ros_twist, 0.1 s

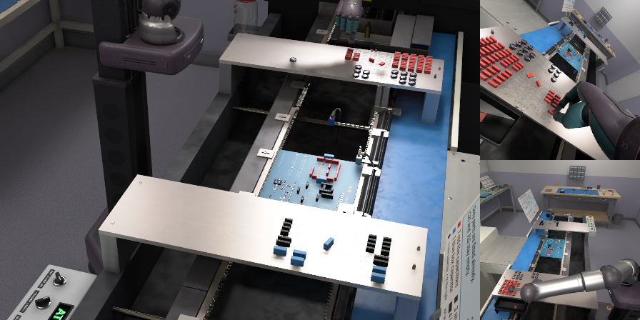R 624 182 291, 0 -3 -100, 5 -100 3, 0, tips 15 39 125, 16 56 126, 6 44 67, -10 41 60, -21 40 54. Base. Camera 823 -1840 1196, -22 79 -57, 96 27 1

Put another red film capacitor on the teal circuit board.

twist: {linear: {x: 0.000, y: -0.222, z: 0.011}, angular: {x: -0.05, y: 0.00, z: 0.67}}
gripper: {position: 0.001}
thumb: {thumb_x: 0.000, thumb_y: 0.000, thumb_z: 0.000}
index: {index_x: 0.000, index_y: 0.000, index_z: 0.000}
middle: {middle_x: 0.000, middle_y: 0.000, middle_z: 0.000}
ring: {ring_x: 0.000, ring_y: 0.000, ring_z: 0.000}
little: {little_x: 0.000, little_y: 0.000, little_z: 0.000}
cmd_vel: {linear: {x: 0.000, y: 0.000}, angular: {z: 0.00}}
